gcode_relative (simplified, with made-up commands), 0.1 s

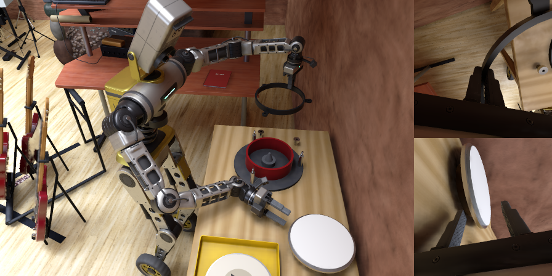R 616 -126 61, 97 -20 -12, 12 -2 99, 58. L 458 524 190, 0 0 -100, -22 -98 0, 7. Base. Camera 691 -867 1060, -34 67 -66, 91 42 -3

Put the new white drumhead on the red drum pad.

T1 G91 G1 X6.8 Y-1.6 Z-0.8
T2 G91 G1 X0.0 Y0.0 Z0.0 A0.0 B0.0 C0.0 S0.5
